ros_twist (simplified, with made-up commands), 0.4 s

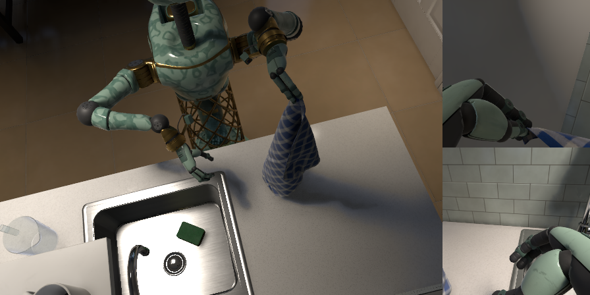R 436 -26 1128, 14 69 -71, 98 -20 0, 40, tips 13 13 105, 17 65 105, 3 66 105. L 477 202 1489, 76 36 -54, -64 30 -70, 0, tips 11 -38 104, 19 -41 105, 3 -38 105. Camera 874 36 2182, -42 -1 -91, 21 97 -11

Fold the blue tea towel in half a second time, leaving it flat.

right_twist: {linear: {x: 0.000, y: 0.000, z: 0.000}, angular: {x: 0.00, y: 0.00, z: 0.00}}
right_gripper: {position: 0.040}
right_thumb: {thumb_x: 0.000, thumb_y: 0.000, thumb_z: 0.000}
right_index: {index_x: 0.000, index_y: 0.000, index_z: 0.000}
right_middle: {middle_x: 0.000, middle_y: 0.000, middle_z: 0.000}
left_twist: {linear: {x: 0.000, y: 0.000, z: 0.000}, angular: {x: 0.00, y: 0.00, z: 0.00}}
left_gripper: {position: 0.000}
left_thumb: {thumb_x: 0.000, thumb_y: 0.000, thumb_z: 0.000}
left_index: {index_x: 0.000, index_y: 0.000, index_z: 0.000}
left_middle: {middle_x: 0.000, middle_y: 0.000, middle_z: 0.000}
